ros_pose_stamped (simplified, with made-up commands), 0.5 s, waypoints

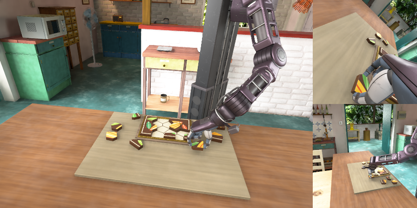R 177 -543 47, 1 0 -100, -84 -54 -1, 23, tips 12 14 104, 13 64 105, 5 36 54, -8 34 50, -18 33 45. Base. Camera 445 -1028 497, -62 62 -48, 69 72 4
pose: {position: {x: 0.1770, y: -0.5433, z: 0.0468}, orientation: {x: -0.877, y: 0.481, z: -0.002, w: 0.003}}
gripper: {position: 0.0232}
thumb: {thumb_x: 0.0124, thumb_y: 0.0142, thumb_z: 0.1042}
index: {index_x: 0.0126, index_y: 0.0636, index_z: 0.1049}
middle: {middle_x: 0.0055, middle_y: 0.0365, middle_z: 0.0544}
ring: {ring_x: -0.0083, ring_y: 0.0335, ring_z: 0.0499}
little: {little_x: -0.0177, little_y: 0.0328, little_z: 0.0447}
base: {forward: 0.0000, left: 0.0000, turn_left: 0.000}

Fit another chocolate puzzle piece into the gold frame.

pose: {position: {x: 0.1590, y: -0.5409, z: 0.0706}, orientation: {x: -0.946, y: 0.323, z: 0.001, w: 0.002}}
gripper: {position: 0.0083}
thumb: {thumb_x: 0.0128, thumb_y: 0.0265, thumb_z: 0.1023}
index: {index_x: 0.0143, index_y: 0.0527, index_z: 0.1033}
middle: {middle_x: 0.0055, middle_y: 0.0375, middle_z: 0.0534}
ring: {ring_x: -0.0083, ring_y: 0.0345, ring_z: 0.0479}
little: {little_x: -0.0177, little_y: 0.0338, little_z: 0.0437}
base: {forward: -0.0001, left: -0.0001, turn_left: 0.000}
